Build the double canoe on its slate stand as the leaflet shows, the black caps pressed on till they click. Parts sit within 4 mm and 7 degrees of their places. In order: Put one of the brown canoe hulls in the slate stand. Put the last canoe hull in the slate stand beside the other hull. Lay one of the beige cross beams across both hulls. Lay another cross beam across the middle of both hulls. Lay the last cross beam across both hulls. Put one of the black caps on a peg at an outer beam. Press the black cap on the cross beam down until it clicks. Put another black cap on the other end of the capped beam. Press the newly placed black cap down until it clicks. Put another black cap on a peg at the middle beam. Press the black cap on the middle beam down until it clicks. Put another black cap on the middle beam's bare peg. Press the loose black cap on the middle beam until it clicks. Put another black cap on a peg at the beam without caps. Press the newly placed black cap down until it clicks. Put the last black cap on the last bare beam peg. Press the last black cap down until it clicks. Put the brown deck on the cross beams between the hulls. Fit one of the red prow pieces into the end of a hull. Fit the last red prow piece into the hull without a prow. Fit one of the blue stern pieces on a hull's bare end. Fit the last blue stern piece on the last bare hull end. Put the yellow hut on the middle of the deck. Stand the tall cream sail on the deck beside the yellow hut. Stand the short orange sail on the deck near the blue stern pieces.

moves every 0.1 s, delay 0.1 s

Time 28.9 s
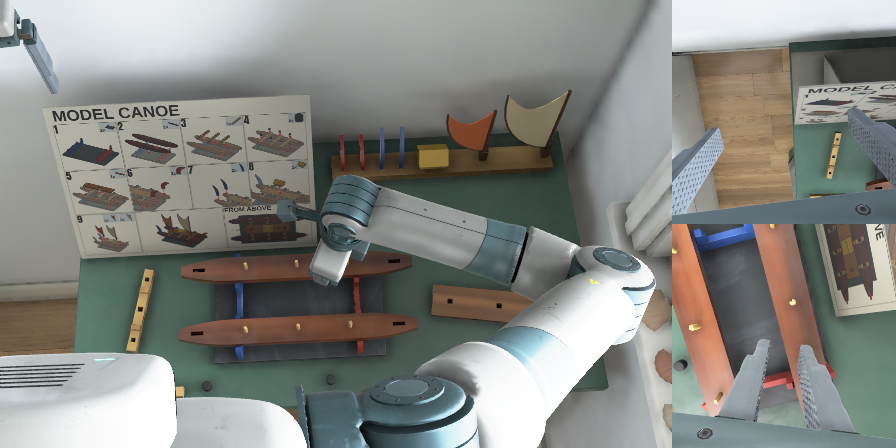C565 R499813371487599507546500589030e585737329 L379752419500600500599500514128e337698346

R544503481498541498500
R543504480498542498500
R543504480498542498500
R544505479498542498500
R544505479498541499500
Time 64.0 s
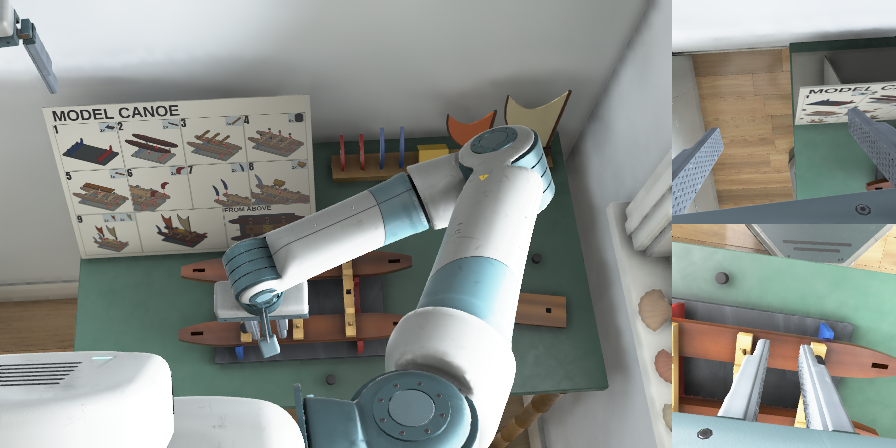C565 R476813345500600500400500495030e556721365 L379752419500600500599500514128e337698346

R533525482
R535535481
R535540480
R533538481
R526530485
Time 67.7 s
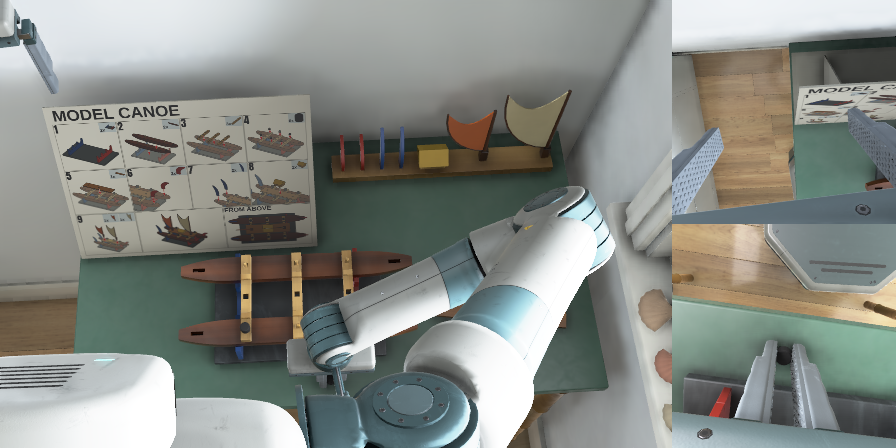C565 R497837334500600500400500495015e569730352 L379752419500600500599500514128e337698346

R490458511
R486451515
R484451518
R483458519
R482469520
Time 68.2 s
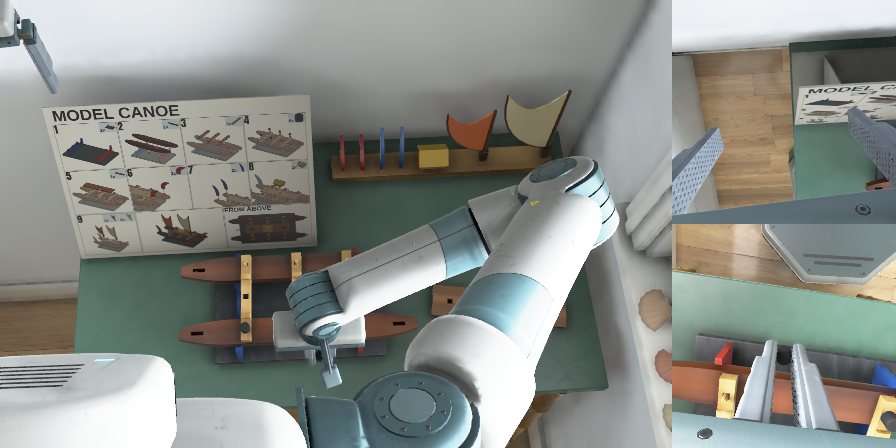C565 R491818340500600500400500495015e568720359 L379752419500600500599500514128e337698346

R477480525
R471488533
R465493540
R462494545
R461495546
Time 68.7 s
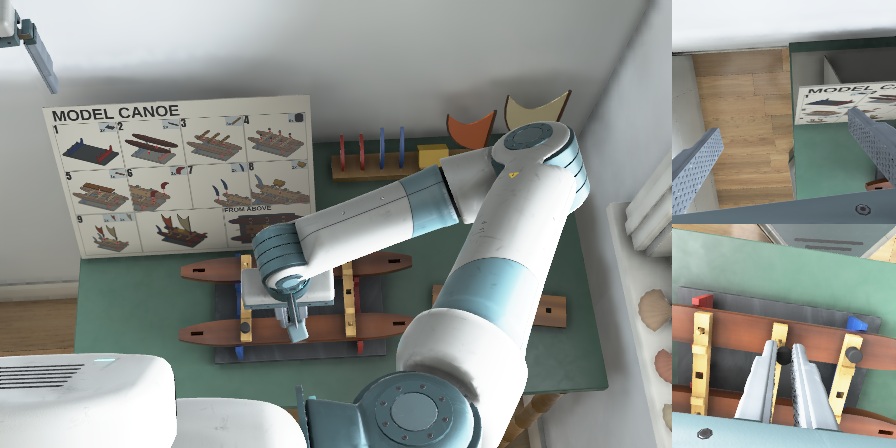C565 R477812357500600500400500495015e557715367 L379752419500600500599500514128e337698346

R461495546
R464496541
R469496536
R477497527
R484497518
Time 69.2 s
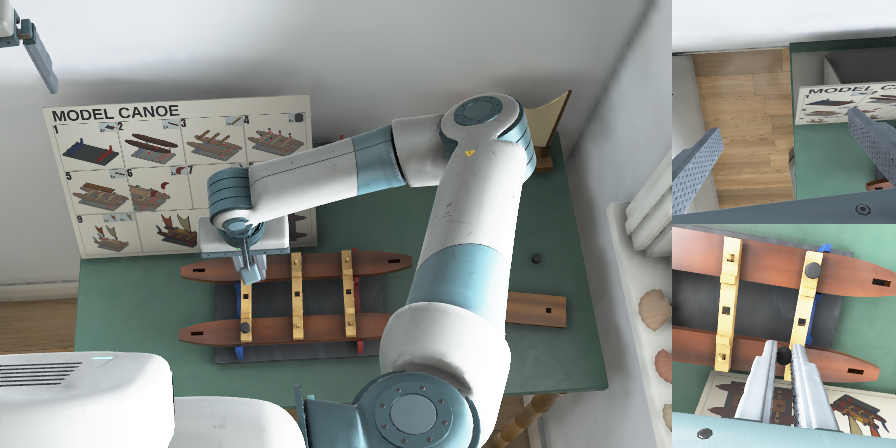C565 R464811373500600500400500495015e543713373 L379752419500600500599500514128e337698346

R491498509
hold
R500499500
R501499500
hold
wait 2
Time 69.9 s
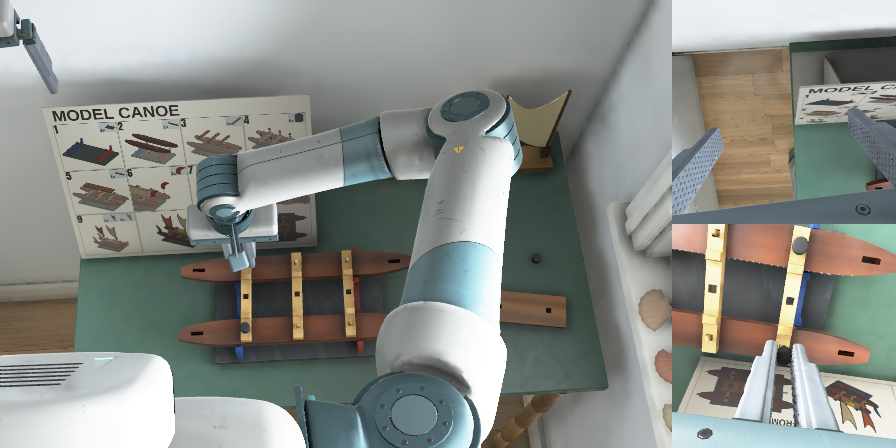C565 R461810376500600500400500495015e541712374 L379752419500600500599500514128e337698346

hold
R502499499
hold
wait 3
R500503501
R500507503
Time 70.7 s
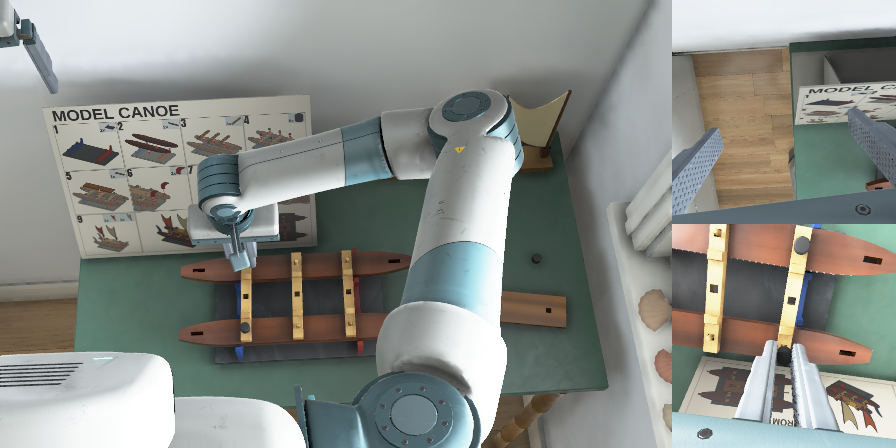C565 R462810376500600500400500495015e541712374 L379752419500600500599500514128e337698346

R500511503
R500511501
R500511499
R500511499
R500509499
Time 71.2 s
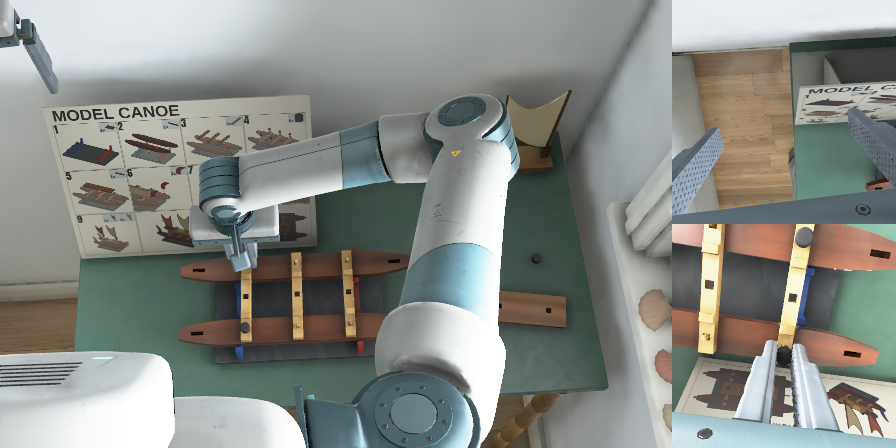C565 R462815377500600500400500495015e540715373 L379752419500600500599500514128e337698346

R500506499
hold
R501501499
hold
hold
R500500499500500500510
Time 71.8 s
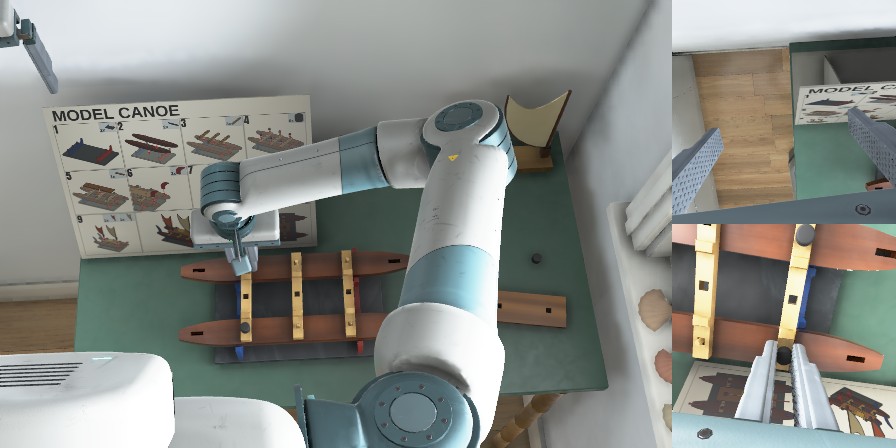C565 R462817377500600500400500495015e540716373 L379752419500600500599500514128e337698346

R500500499500500500507
hold
hold
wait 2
R501496499
R501492499e498493503
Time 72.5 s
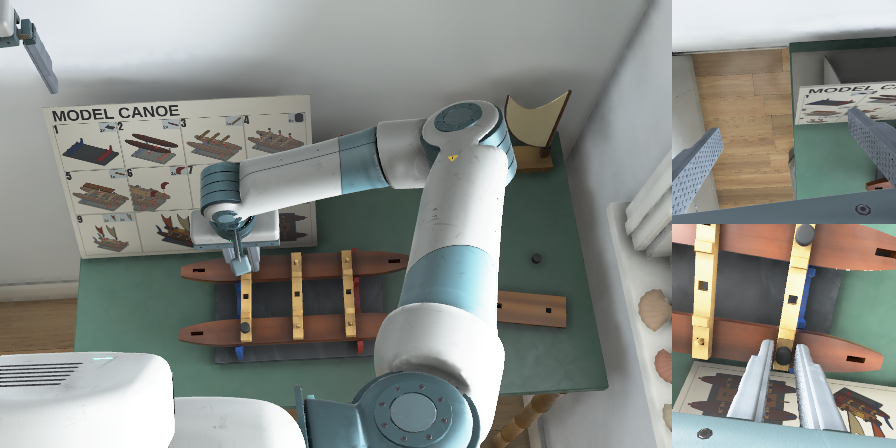C565 R462817377500600500400500495022e540716373 L379752419500600500599500514128e337698346

R502488500
R503488500
R507491499
R512495499
R513499500
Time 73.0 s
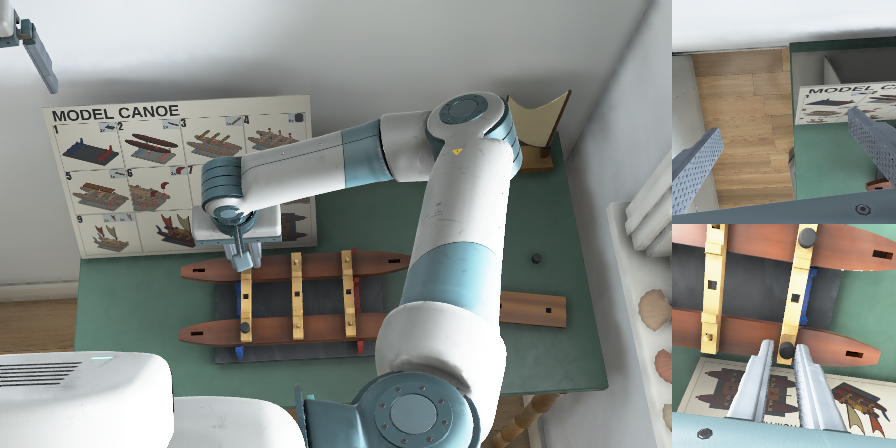C565 R464814377500600500400500495022e542713374 L379752419500600500599500514128e337698346

R509505500
R504511499
R501518499
R501520499
hold
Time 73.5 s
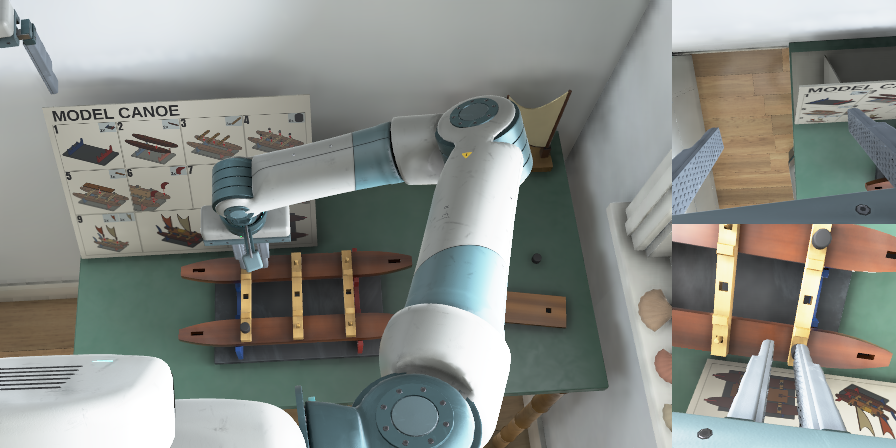C565 R466815377499600500400499495021e544714373 L379752418500600500599500514128e337698346

R502513499
R502502499
R501496499
R501495499
hold
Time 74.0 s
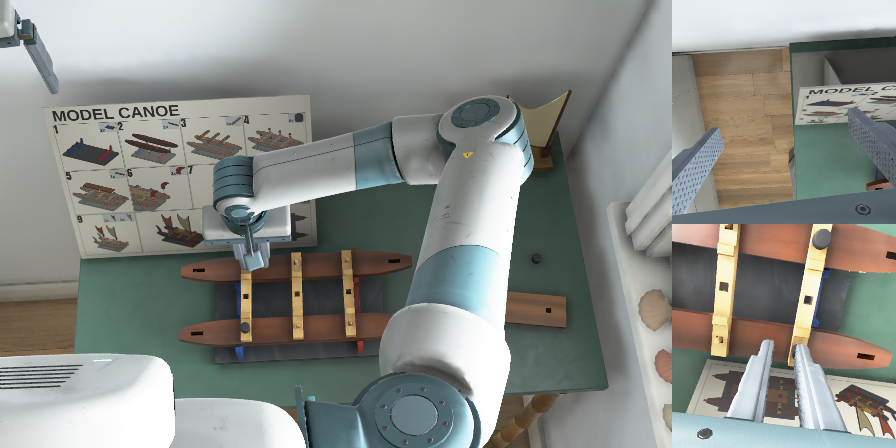C565 R466815378499600499400499495022e544713373 L379753420500600499599500514128e337698346

hold
hold
hold
hold
R506498495500506500508
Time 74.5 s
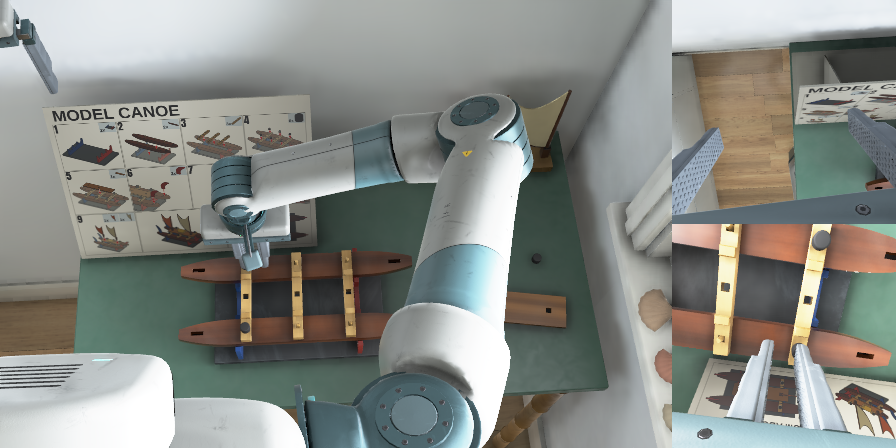C565 R466814377500600500400500495022e544713373 L379752419500600500599500514128e337698346

R514496490500512500500
R527495482500523500500
R538496476500531500500
R545497471500538500500
R548498469500541500500
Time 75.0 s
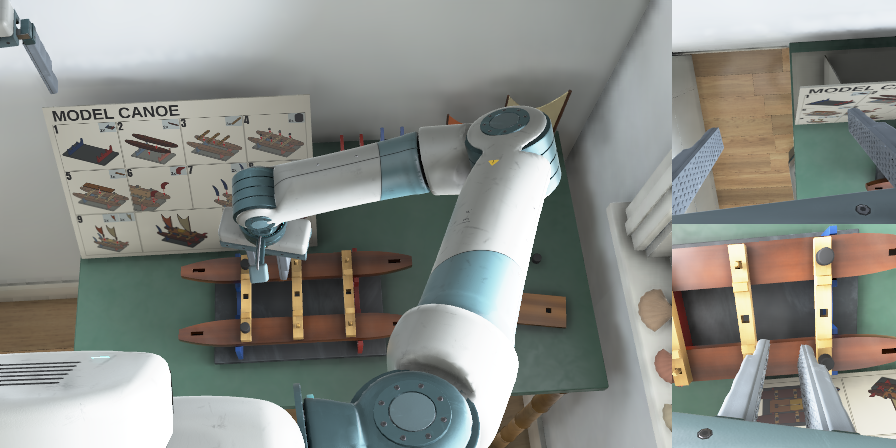C565 R479812368500600500407500535030e557715367 L379752419500600500599500514128e337698346

R548499469500542500500
R549500468500542499500
R549501468499543499500
R549501468499543499500e546501464
R549502468500543500500e546498461
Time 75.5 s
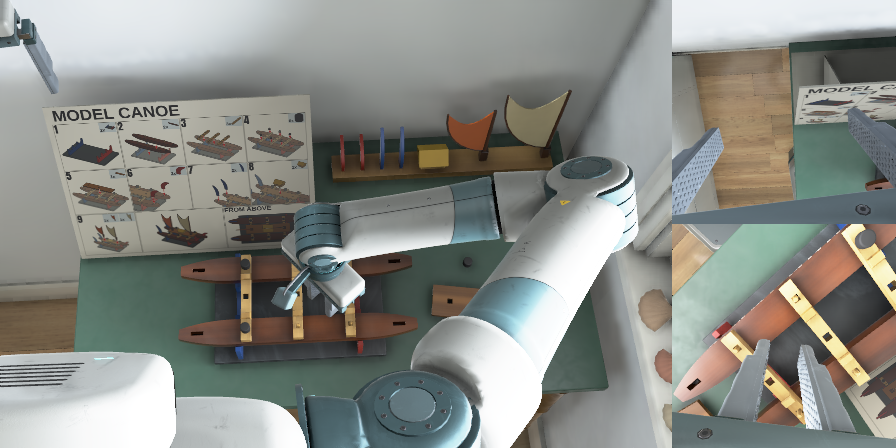C565 R499813356500600500442500581030e579718352 L379752419500600500599500514128e337698346

R549503468500542500500
R549507468500542500500
R548512469500542500500
R547522469500542499500
R545532470500540499500
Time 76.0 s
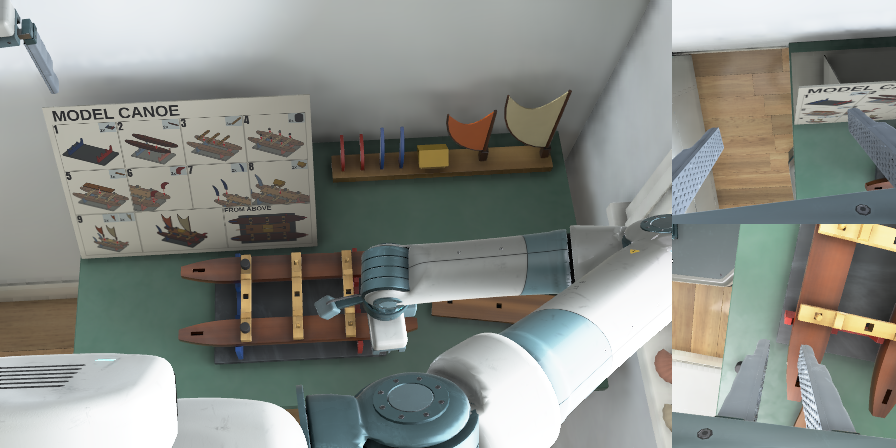C565 R520817343500600500502500600030e597717332 L379752419500600500599500514128e337698346

R540538474500535500500
R534538478500529500500
R524531484500521500500
R515522489500514500500
R508512493500508500500
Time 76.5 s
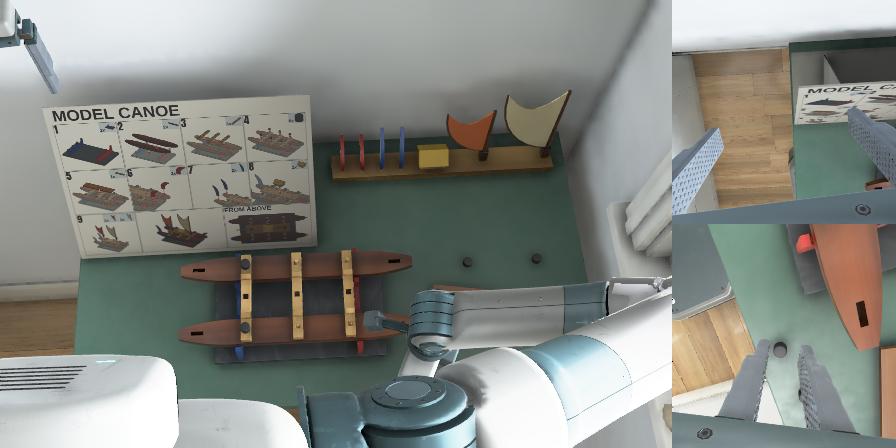C565 R534832334500600500542500591030e603718319 L379752419500600500599500514128e337698346

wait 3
R499499499
hold
R498499499
R498499499
hold
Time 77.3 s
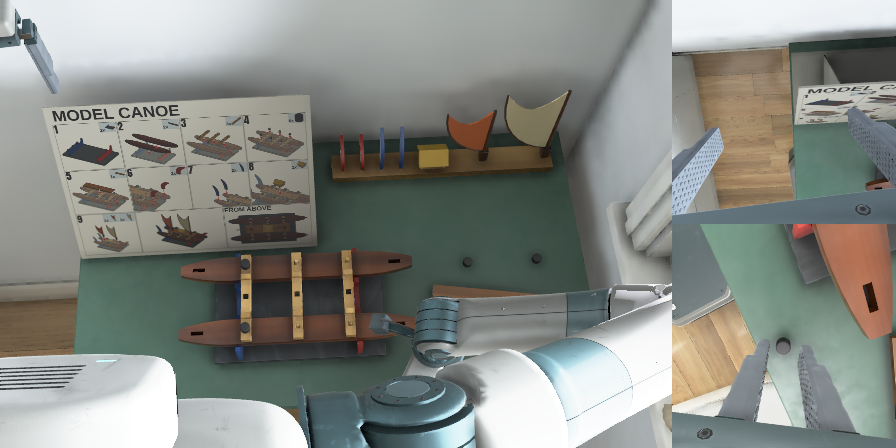C565 R534833333500600500545500589030e604719319 L379752419500600500599500514128e337698346

R498499499
hold
R499499499
hold
R499502499
R499508499
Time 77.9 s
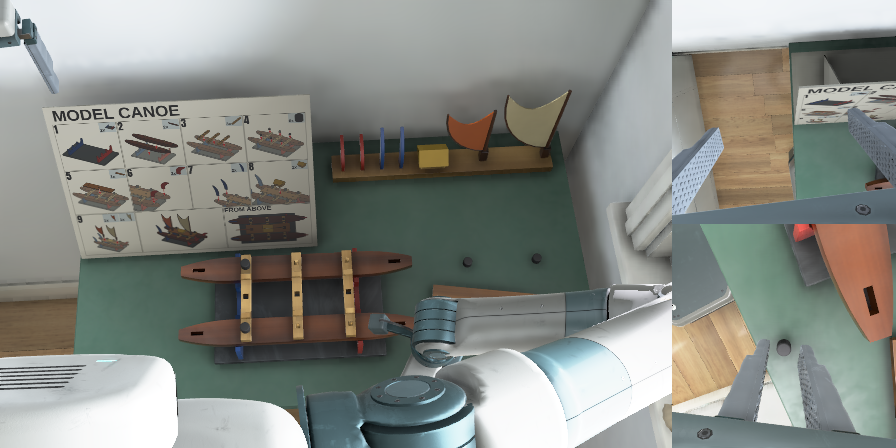C565 R534834333500600500545500589030e603719319 L379752419500600500599500514128e337698346

R499513499
R500514499
R500511499
hold
hold
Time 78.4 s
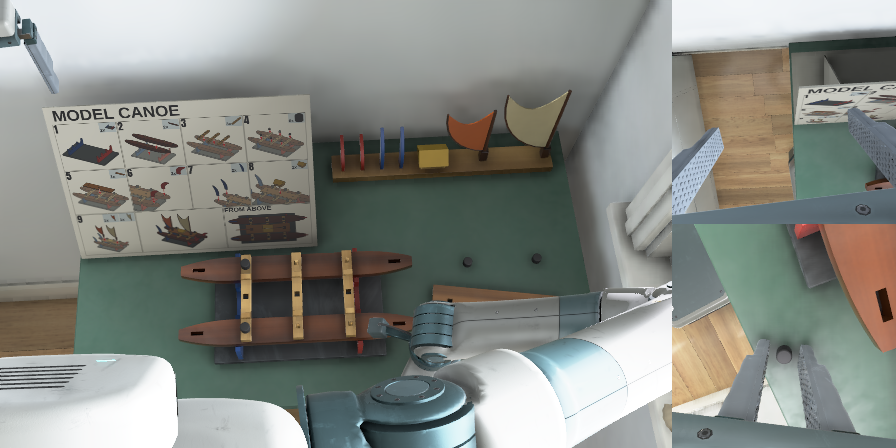C565 R534839333500600500545500589030e602722319 L379752419500600500599500514128e337698346

hold
hold
R499500499500500500470
hold
hold
hold
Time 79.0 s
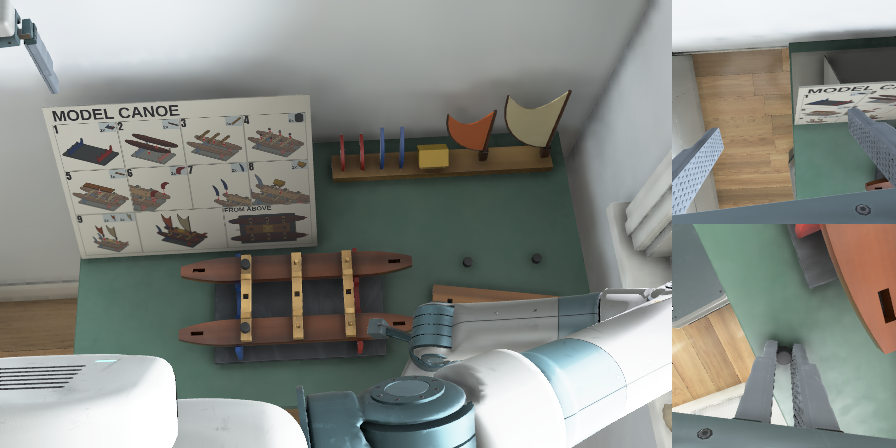C565 R534839333500600500545500589015e602722319 L379752419500600500599500514128e337698346

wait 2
R498492500500501500500
R495484501500503500500e500494506
R485473505500509500500
R475465508500514500500
R466459511500520500500
R460457514500523499500
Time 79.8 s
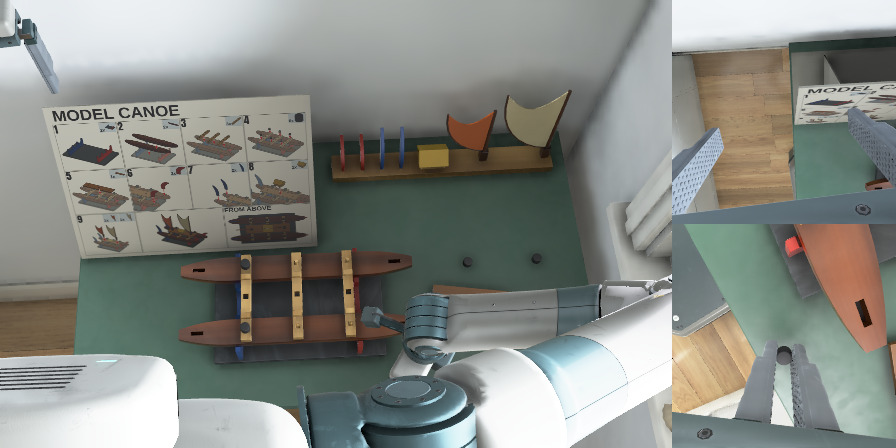C565 R528829335500600500556500583015e601721322 L379752419500600500599500514128e337698346

R456461515500526499500
R454467516500527500500
R454475516500528500500
R454481515500528500500
R451487516500529500500e458526527
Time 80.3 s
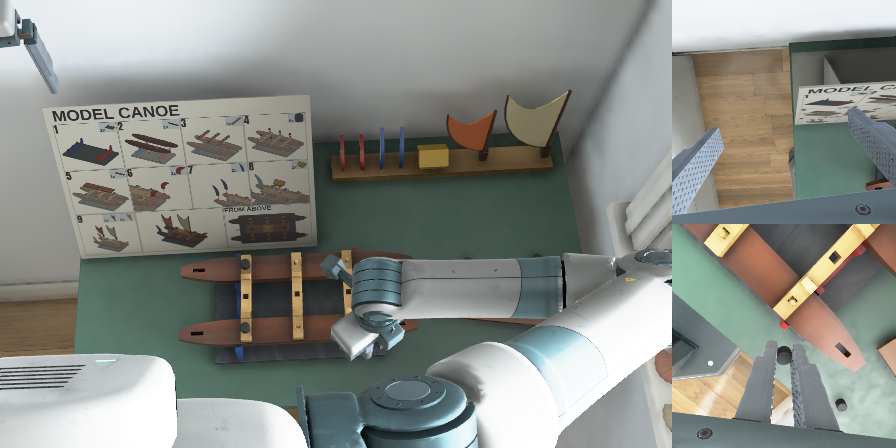C565 R509815343500600500584500555015e589729332 L379752419500600500599500514128e337698346

R448490517500531500500
R449492518500530500500
R455493515500527500500
R466495511501520500500
R477497507501514500500
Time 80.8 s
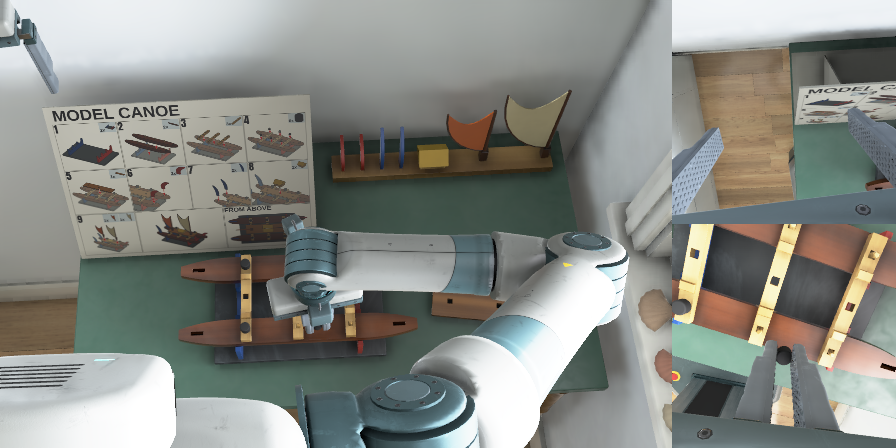C565 R488811350500600499599500514015e571740341 L379753419500600500599500514128e337698346

R487498503
hold
hold
hold
hold
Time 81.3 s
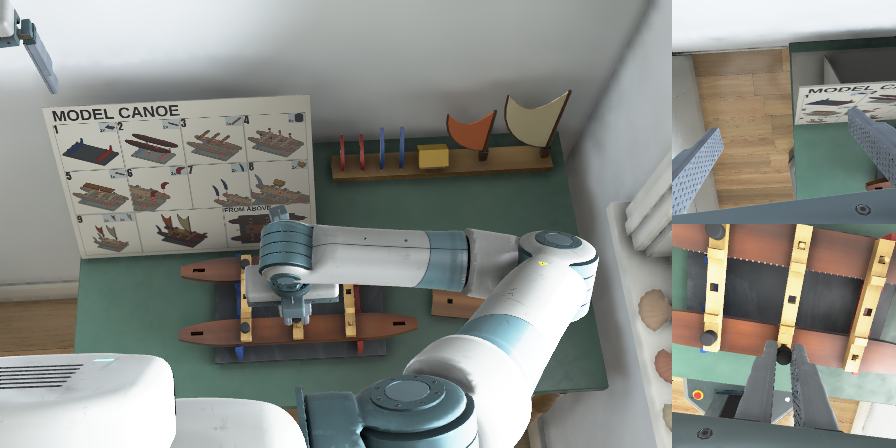C565 R484811352500600500600500506015e568742342 L379752419500600500599500514128e337698346

hold
R501500499500501500500
R502500500
hold
hold
R500499499
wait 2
R500503496
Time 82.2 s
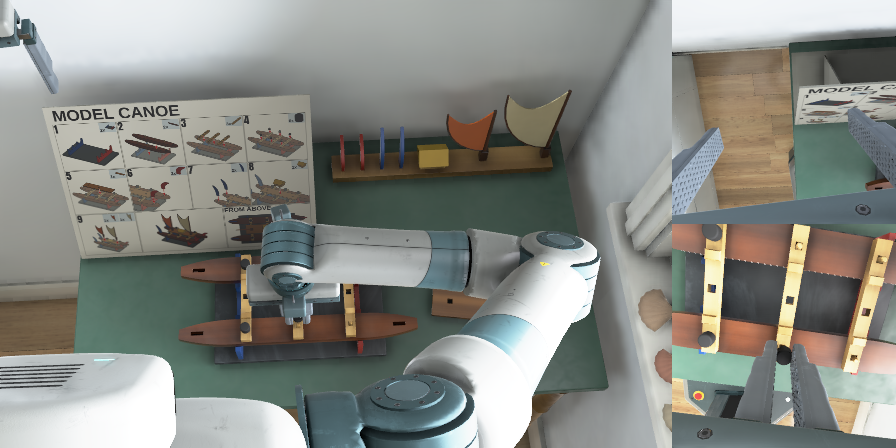C565 R484811352500600500600500505015e568742342 L379752419500600500599500514128e337698346

R500507494
R500510495
R500510497
R500511498
R500511499
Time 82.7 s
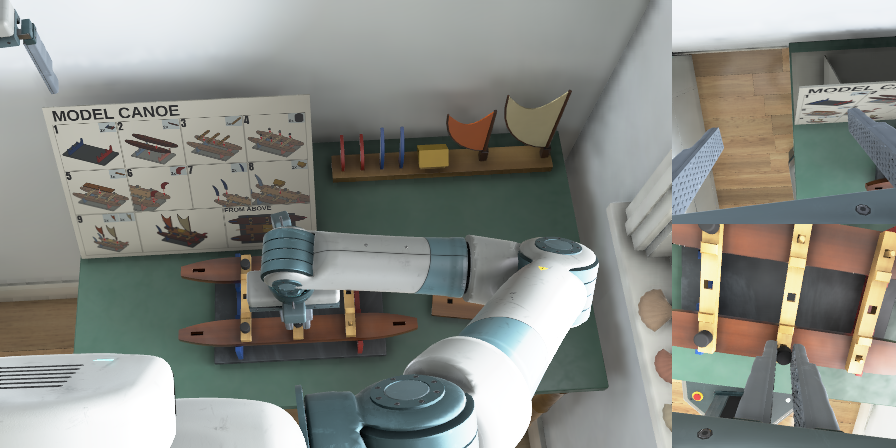C565 R484815351500600500600500505015e568744340 L379752419500600500599500514128e337698346

R500509499
R500506499
R500503499
hold
hold
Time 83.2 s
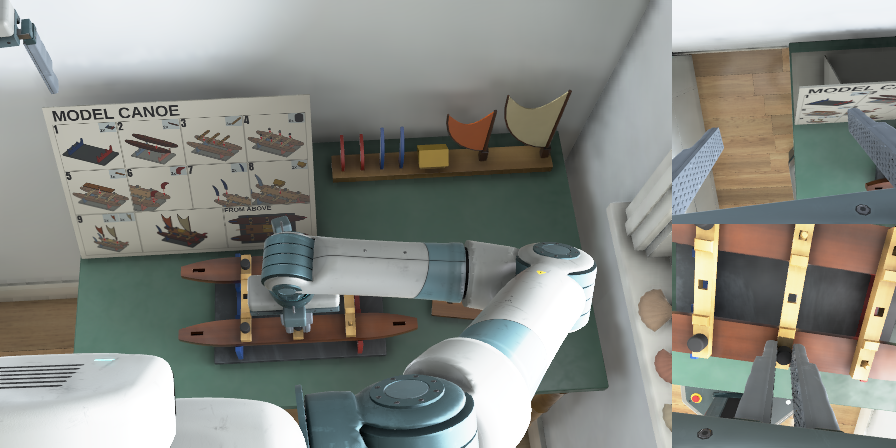C565 R484818351500600500600500505015e568745339 L379752419500600500599500514128e337698346

R500500499500500500510
R500500499500500500507
hold
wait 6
R500494499
R500490499
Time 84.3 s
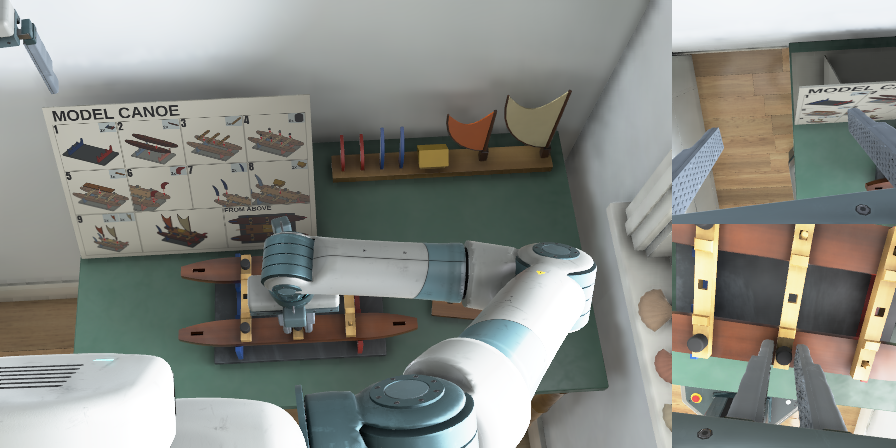C565 R484818351500600500600500505022e568745339 L379752419500600500599500514128e337698346

R499487500
R497489499
R491492499
R487497498
R489502498
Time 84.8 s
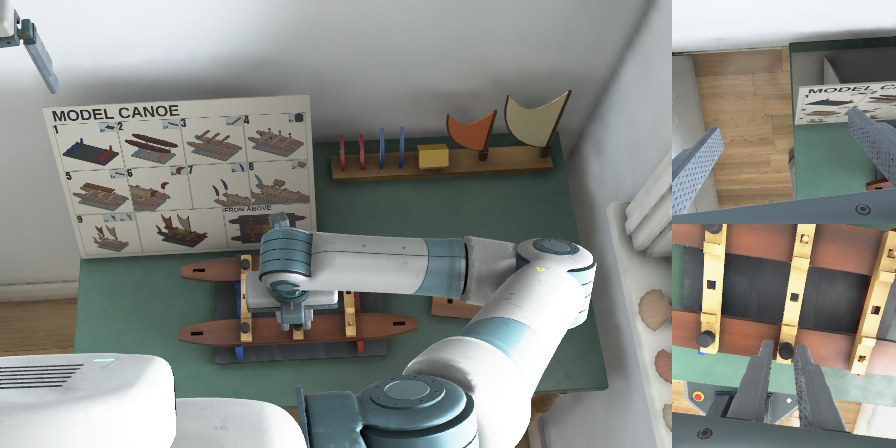C565 R482814351500600500600500505022e566745341 L379752419500600500599500514128e337698346

R494508498
R499515499e497502499
R501519499
R501519499
R501517499
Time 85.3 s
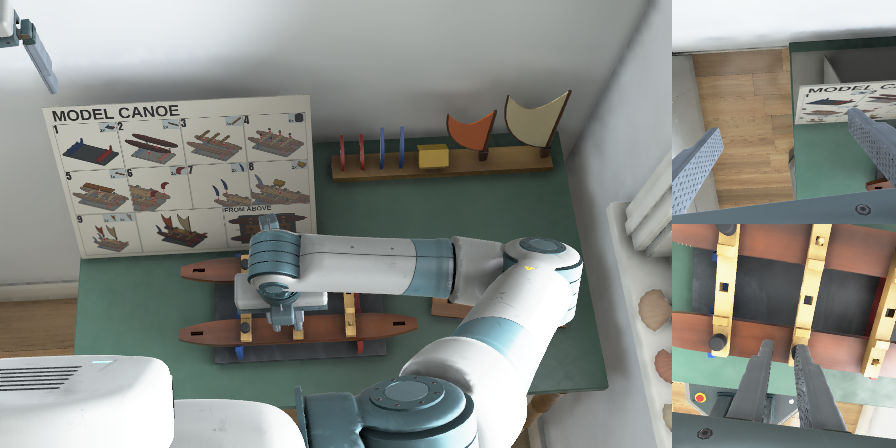C565 R480815351501600501600499505022e563745342 L379752418500600500599500514128e337698346

R501508499
R501498498
R501496498
R501495498
hold
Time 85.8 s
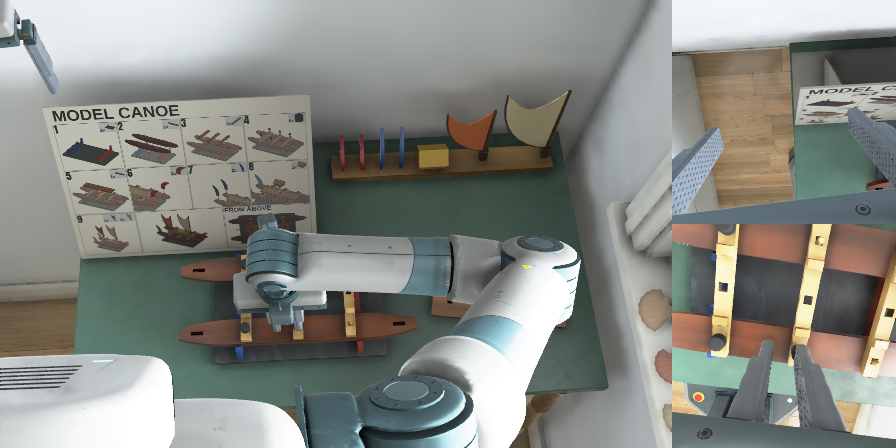C565 R480815351501600500600499505022e564745342 L379753420500600499599500514128e337698346

R500497498
hold
R501499500500500500508
R508497498
R518494496
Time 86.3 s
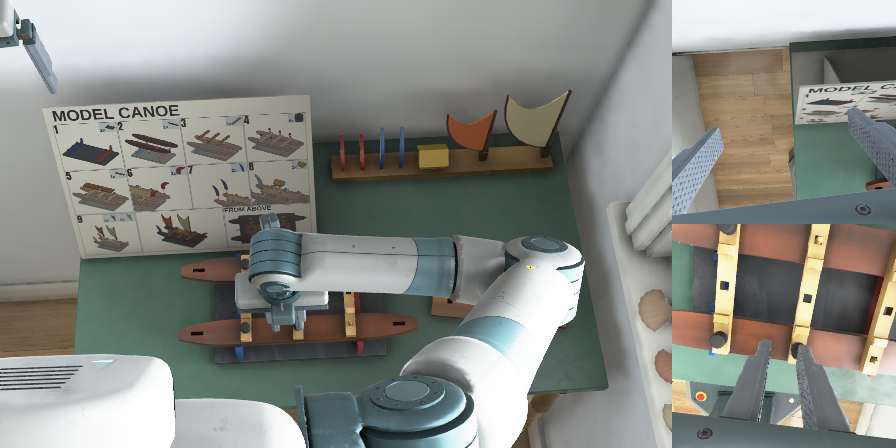C565 R480814350500600500600500505030e565745341 L379752419500600500599500514128e337698346

R535493492
R550495489
R561500487500499500500e556471475
R565504487e558466471
R566508486
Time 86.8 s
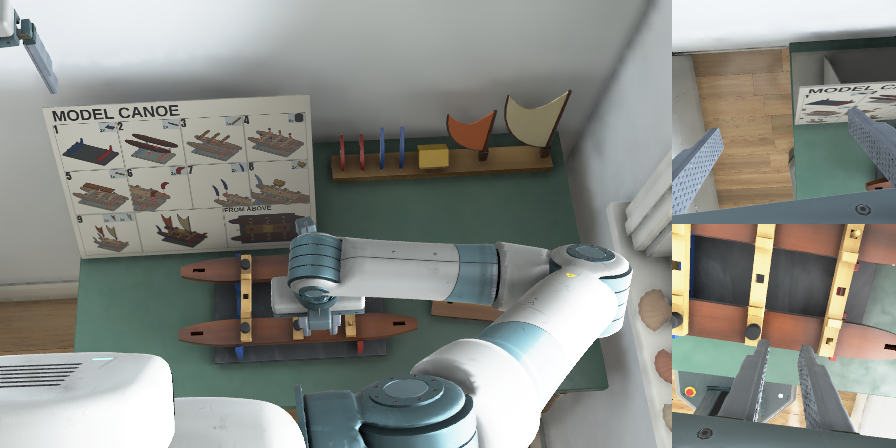C565 R499812347500600500600500505030e584735332 L379752419500600500599500514128e337698346

R566512487
R564518487
R563524487
R561528487
R559531488
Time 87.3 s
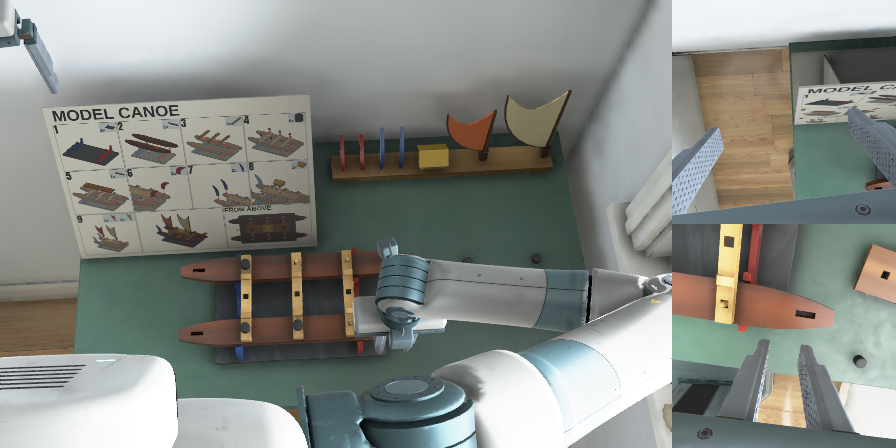C565 R527820341500600500600500506030e604721316 L379752419500600500599500514128e337698346

R554530489
R548527490
R537520492
R526513494
R514507496
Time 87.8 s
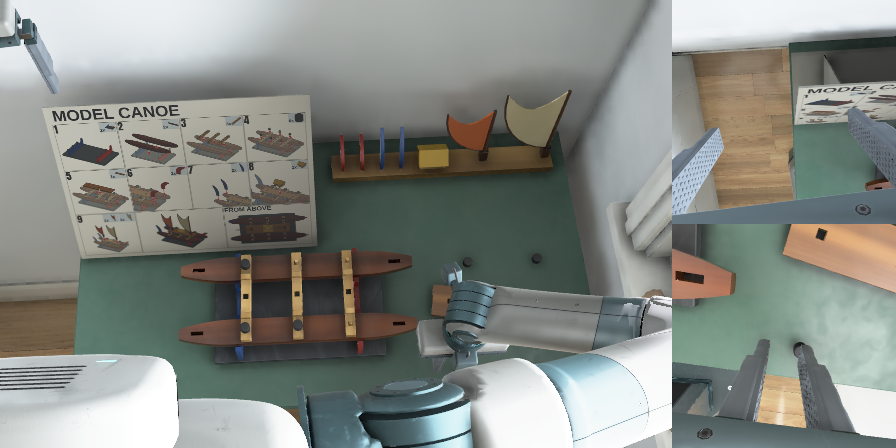C565 R548832337500600500600500506030e610713308 L379752419500600500599500514128e337698346

hold
hold
hold
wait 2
R498499499
hold
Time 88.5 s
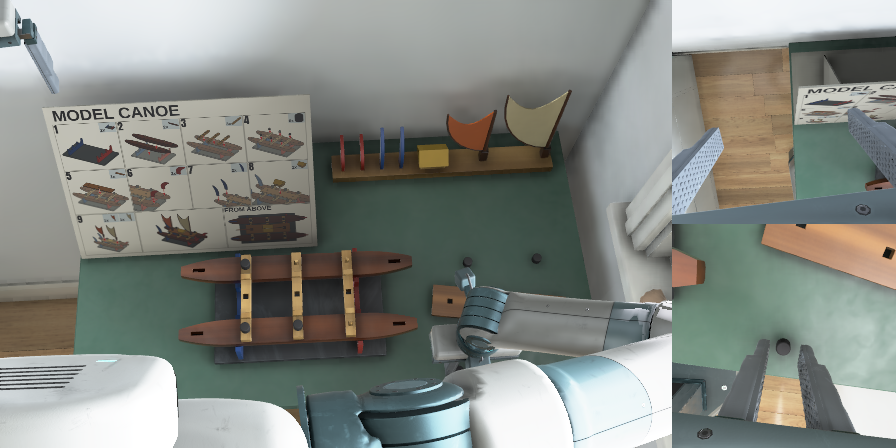C565 R551833337500600500600500506030e610713308 L379752419500600500599500514128e337698346

R498498499
hold
hold
hold
R499505499
R500511500e496506505
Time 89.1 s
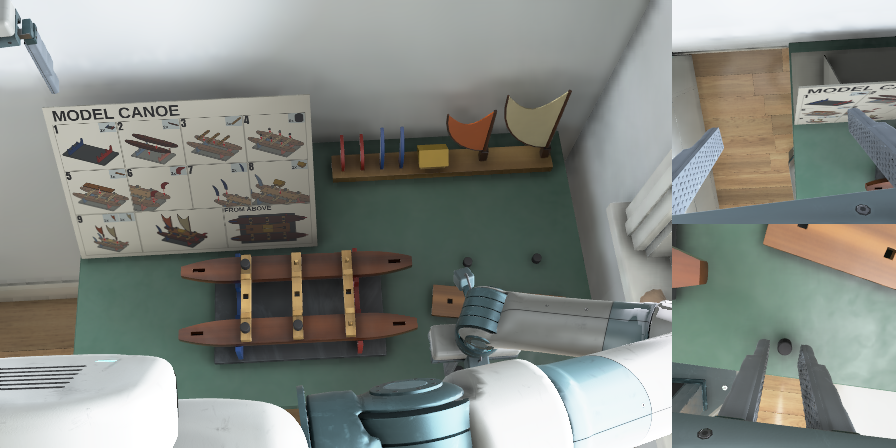C565 R550833337500600500600500506030e610713308 L379752419500600500599500514128e337698346

R500515499
R500514500
hold
R499504499
hold
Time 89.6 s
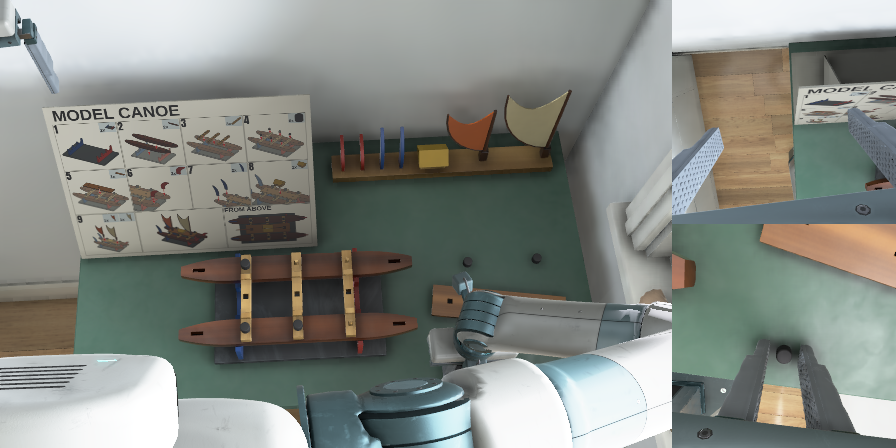C565 R550839337500600500600500506030e609716309 L379752419500600500599500514128e337698346

hold
hold
R499499499501500500470
hold
hold
R500498499
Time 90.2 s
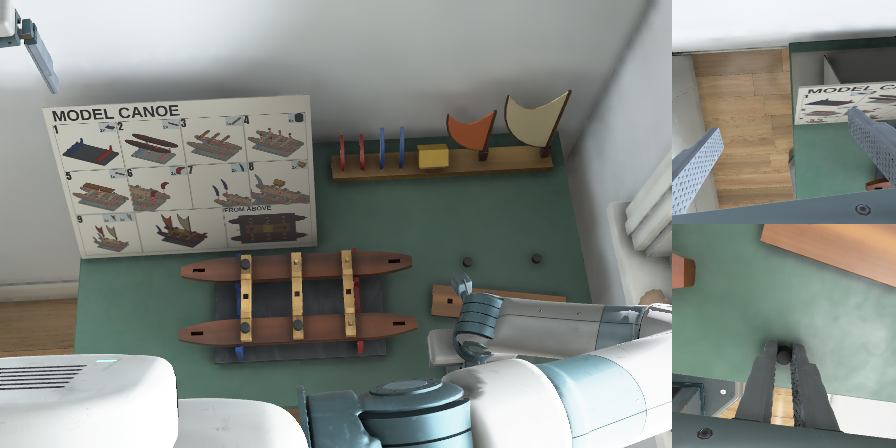C565 R550839337500600500600500506015e609716309 L379752419500600500599500514128e337698346

hold
hold
hold
R498492500
R495484502
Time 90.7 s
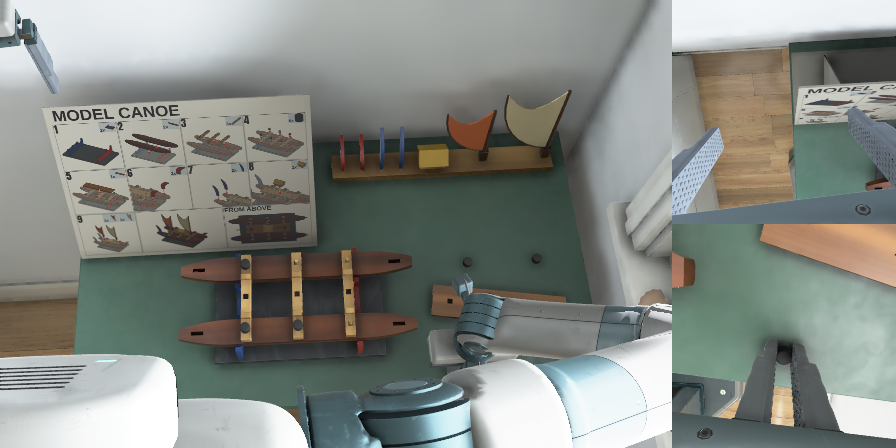C565 R550838337500600500600500506015e609716309 L379752419500600500599500514128e337698346

R487472507
R478463512
R469458517
R462459522
R457464525
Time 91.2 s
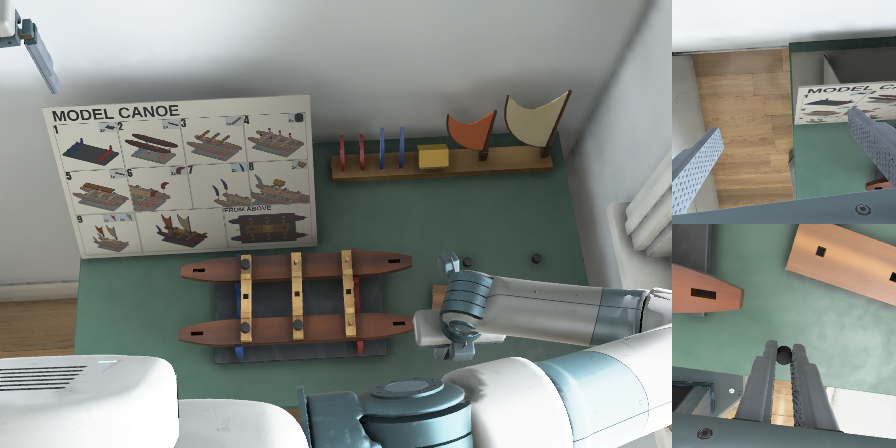C565 R539822344500600501600500505015e608714313 L379752419500600500599500514128e337698346

R453470528
R450477529e471523537
R448483531e465525540
R446488531e461526541
R446490532
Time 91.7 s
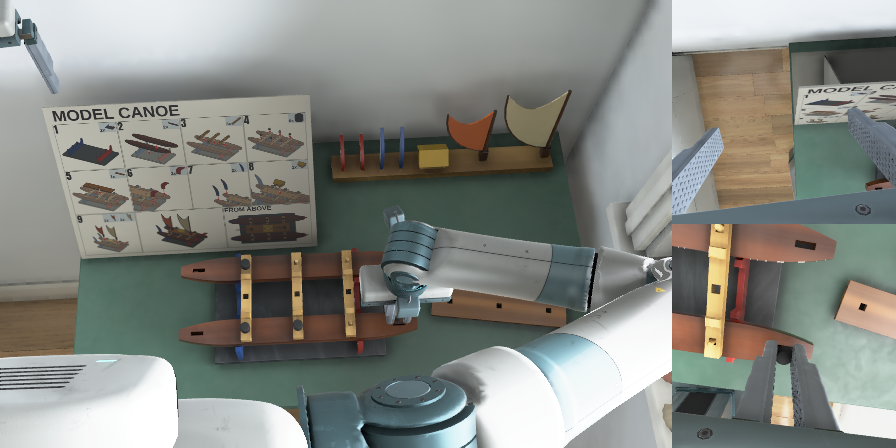C565 R519814356500600500600500506015e596724328 L379752419500600500599500514128e337698346

R446491531
R446492532
R446493532
R447493531
R451494528
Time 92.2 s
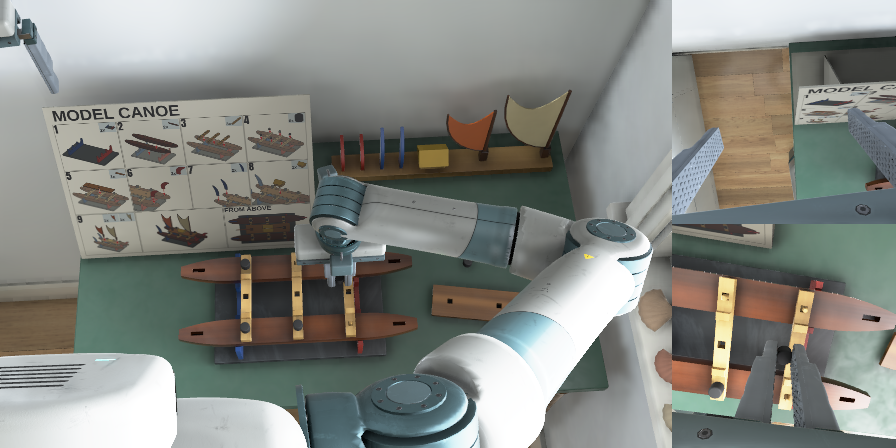C565 R496811371500600500600500506015e576733344 L379752419500600500599500514128e337698346

R458495524
R469497519
R479500512
R489500506
hold
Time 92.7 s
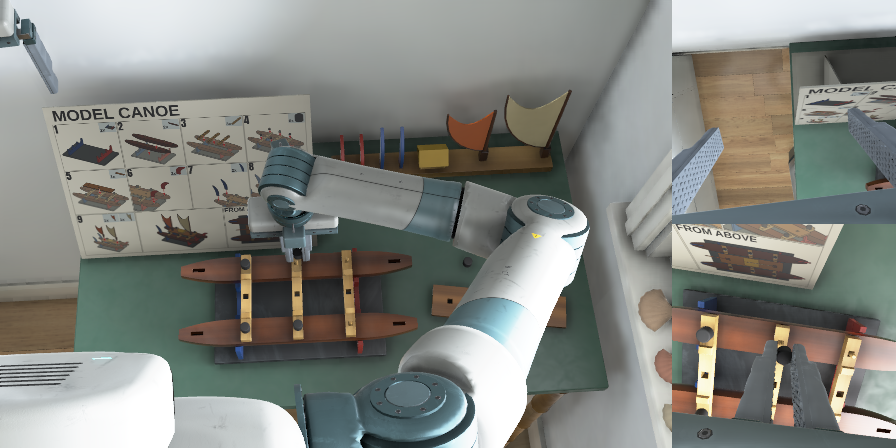C565 R483810379500600500600500506015e563736351 L379752419500600500599500514128e337698346

hold
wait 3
R501500499
R502500499
hold
hold
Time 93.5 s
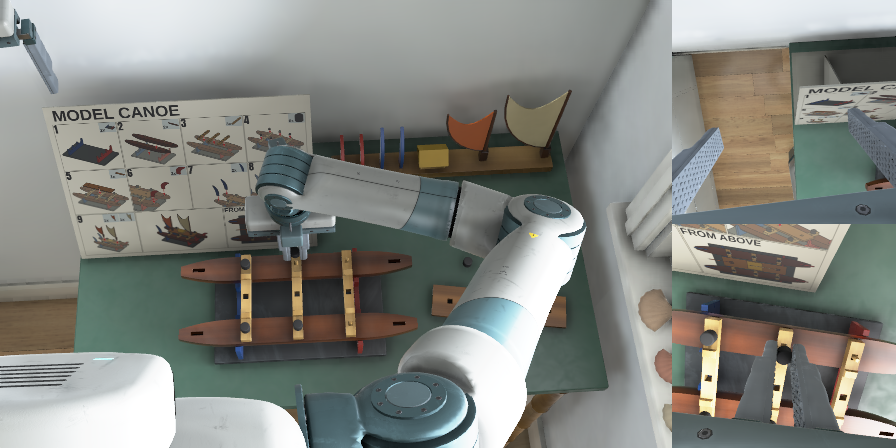C565 R483810379500600500600500506015e563736351 L379752419500600500599500514128e337698346

hold
R500503497
R500507495500501500500e500501500
R500510495
R500510497
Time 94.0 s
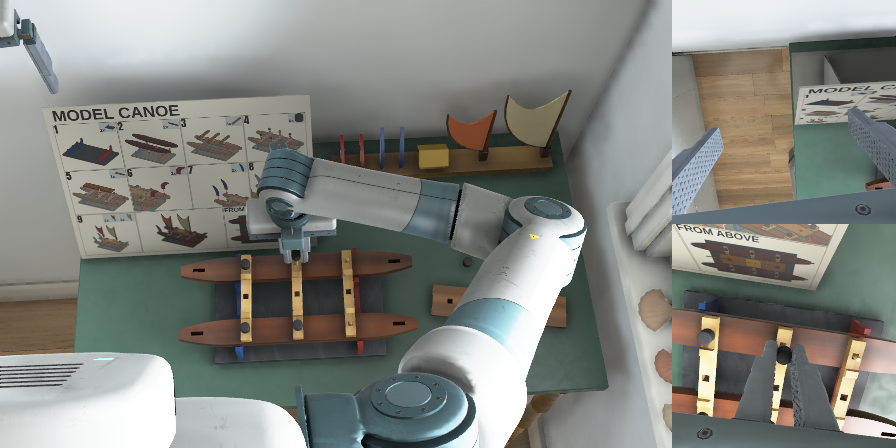C565 R483813378500600500600500505015e563737351 L379752419500600500599500514128e337698346

R501511498
R500511498
R500509499
R500506499
hold
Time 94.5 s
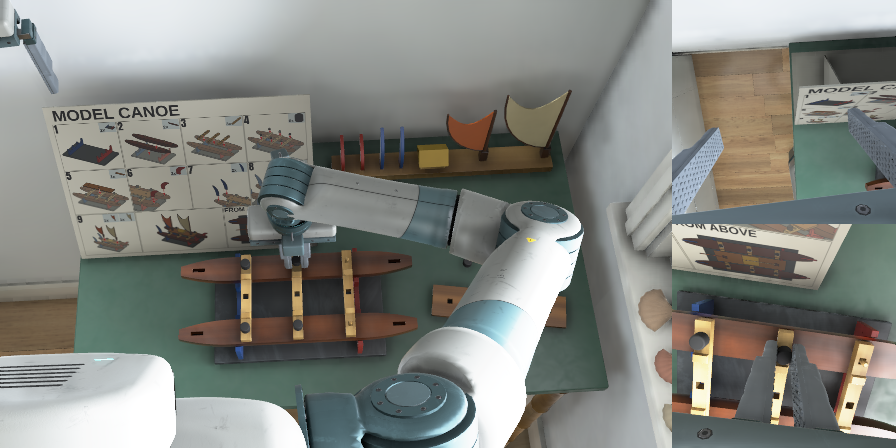C565 R483817378500600500600500505015e563738350 L379752419500600500599500514128e337698346

hold
R500500499
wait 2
R501499499500500500510
R501499499500500500507
hold
